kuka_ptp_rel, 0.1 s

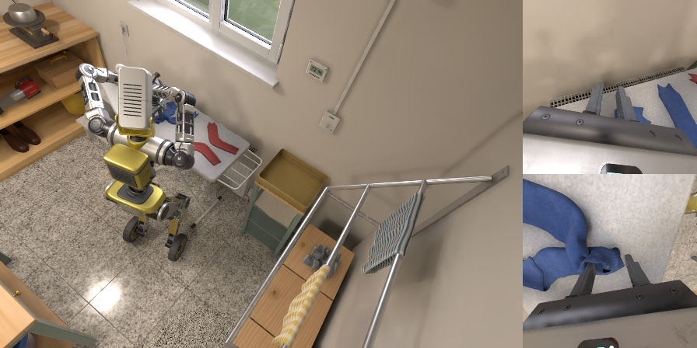R joints 124 -19 -121 75 -43 65 166, 378 140 913, 0 0 -100, -100 5 0, 52. L joints -58 136 38 100 -50 -3 -25, 597 156 958, 70 -56 -45, -66 -74 -10, 24. Torso joints 330. Base. Camera -681 -676 2195, 60 6 -80, 33 -93 18

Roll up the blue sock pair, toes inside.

R: PTP_REL {A1 0.35, A2 0.30, A3 0.36, A4 -0.74, A5 0.31, A6 1.02, A7 -0.63}
R: GRIP(59.8)
